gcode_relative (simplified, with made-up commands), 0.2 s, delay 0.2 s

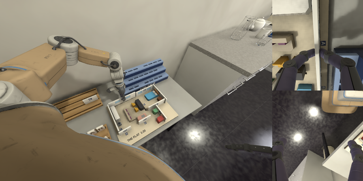R 281 -302 280, 0 0 -100, 0 100 0, 126, tips 0 -74 146, 0 74 147. L 376 310 75, -3 -4 -100, 53 84 -5, 1, tips 0 9 145, 0 -9 146. Base. Head 29 52. Camera 84 36 660, 54 30 -79, 48 -88 0

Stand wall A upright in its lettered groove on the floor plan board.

T2 G91 G1 X1.7 Y-0.8 Z-3.0 A0.3 B0.4 C0.0 S0.0
